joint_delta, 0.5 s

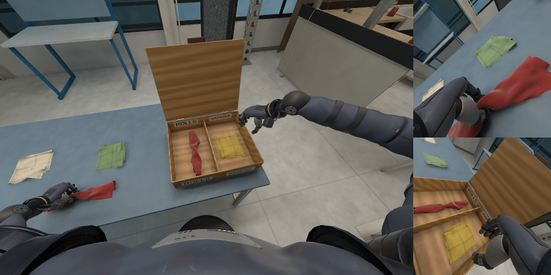R joints 77 60 -88 112 73 -48 12, 516 -185 244, 0 0 -100, 72 69 0, 44, tips 15 17 124, 21 76 126, 4 76 125, -12 77 121, -28 79 109. L joints -31 35 40 81 69 -46 -39, 285 626 16, 3 1 -100, -98 -19 -3, 8, tips 16 -30 125, 21 -52 126, 4 -55 125, -13 -49 122, -27 -49 110. Torso joints 835. Base. Head 0 54. Camera 123 0 716, 58 0 -81, 0 -100 0

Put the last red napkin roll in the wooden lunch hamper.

R500501500500500500500499t500500500i500501500m500501500r500500500l500500500 L491504507519492489522492t501480494i499508496m500505499r500501499l500500500 B500500500 E500500
